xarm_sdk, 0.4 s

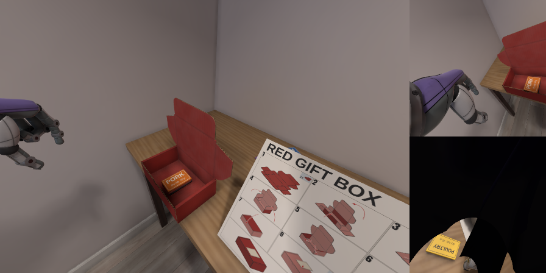R 272 -438 151, 0 1 -100, 0 100 1, 87, tips 15 -4 125, 21 98 126, 4 98 125, -12 99 122. L 383 336 284, 14 2 -99, -97 -17 -14, 30, tips 15 -16 125, 15 -78 126, 6 -43 74, -10 -40 66. Base. Head 6 34. Camera 186 9 471, 82 8 -56, 10 -100 0
right.set_servo_cartesian([271.9, -438.1, 151.0, 179.6, 0.1, -179.9])
right.set_gripper_position(768)
right.move_thumb(15.3, -4.0, 124.7)
right.move_index(20.6, 97.7, 125.8)
right.move_middle(4.1, 97.9, 125.1)
right.move_ring(-12.1, 98.7, 121.8)
left.set_servo_cartesian([382.8, 336.4, 283.7, -171.9, -0.2, -79.9])
left.set_gripper_position(262)
left.move_thumb(15.4, -15.8, 124.5)
left.move_index(15.1, -77.7, 125.5)
left.move_middle(6.0, -43.2, 74.0)
left.move_ring(-10.0, -39.8, 65.9)
base.move(0.0, 0.0, 0.0)
head.move(5.6, 34.4)

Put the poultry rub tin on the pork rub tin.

right.set_servo_cartesian([228.9, -440.7, 66.4, 180.0, 0.1, -169.8])
right.set_gripper_position(769)
right.move_middle(4.2, 98.2, 125.9)
right.move_ring(-12.0, 98.8, 121.8)
left.set_servo_cartesian([382.9, 336.3, 283.9, -171.9, -0.2, -79.8])
left.set_gripper_position(265)
left.move_thumb(15.2, -15.3, 124.4)
left.move_index(14.9, -77.8, 125.3)
left.move_ring(-10.0, -40.2, 65.4)
base.move(0.0, 0.1, 0.0)
